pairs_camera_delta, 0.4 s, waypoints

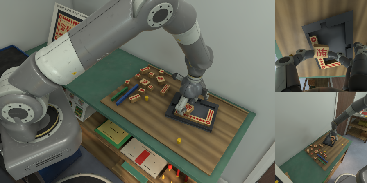R 231 72 985, 1 71 70, 70 -51 50, 39, tips 0 -33 158, 30 108 169, 0 30 160, -30 108 169. Camera 805, 0 -73 -68

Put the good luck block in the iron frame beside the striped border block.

position x=+67 y=+10 z=-5 rotation rx=+0.3 ry=-11.7 rz=-11.8 grip=-14 thumb thumb_x=+0 thumb_y=+3 thumb_z=-1 index index_x=+0 index_y=+0 index_z=+0 middle middle_x=+0 middle_y=-4 middle_z=-1 ring ring_x=+0 ring_y=+0 ring_z=+0
